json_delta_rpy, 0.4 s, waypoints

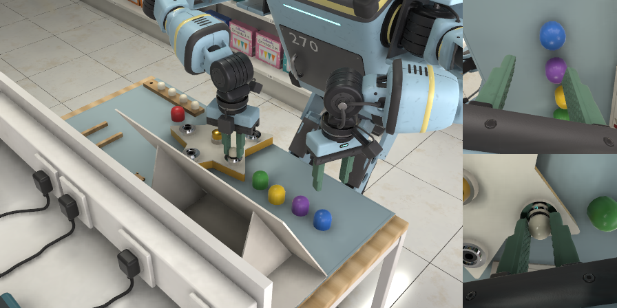R 456 27 68, 0 1 -100, -33 94 1, 22. L 432 283 118, 1 0 -100, 92 -39 1, 51. Base. Camera 1117 694 809, -55 -56 -62, -71 71 -1

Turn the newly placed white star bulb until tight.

{"right": {"position": {"x": 0.5, "y": -0.7, "z": 0.0}, "rotation": {"roll": -0.4, "pitch": 0.3, "yaw": -31.2}, "grip": 0.16}, "left": {"position": {"x": 0.0, "y": -0.2, "z": -0.1}}}
